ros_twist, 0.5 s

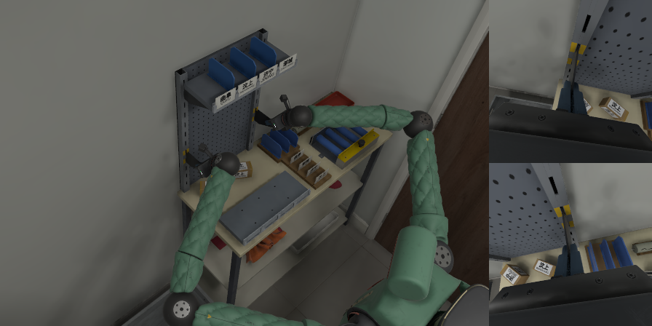R 897 -208 250, 71 1 -70, 0 -100 -1, 3. L 897 172 253, 71 0 -70, 0 -100 0, 3. Base. Camera 9 919 1656, 43 -48 -76, -68 -73 8

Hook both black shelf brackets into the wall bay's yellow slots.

right_twist: {linear: {x: -0.002, y: 0.002, z: -0.021}, angular: {x: -0.01, y: -0.03, z: 0.00}}
right_gripper: {position: 0.000}
left_twist: {linear: {x: -0.001, y: -0.001, z: -0.021}, angular: {x: 0.01, y: -0.03, z: 0.00}}
left_gripper: {position: 0.000}
cmd_vel: {linear: {x: 0.000, y: 0.000}, angular: {z: 0.000}}
